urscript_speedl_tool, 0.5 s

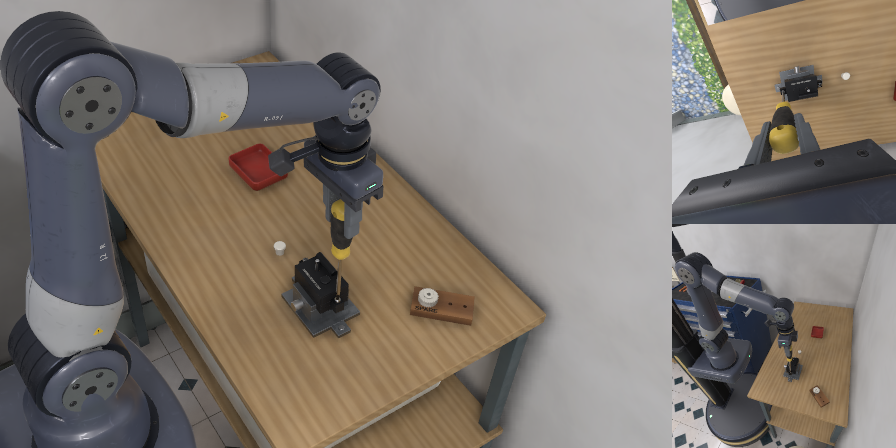R 36 762 782, 4 100 3, -62 0 78, 31. Base. Camera 997, 2 70 71, 100 -4 0

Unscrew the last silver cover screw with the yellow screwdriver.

speedl(in_tool([0.000, -0.001, -0.002, -0.10, -0.02, -2.18]), a=5)
rq_move(205)
set_base([0.000, 0.000, 0.000])
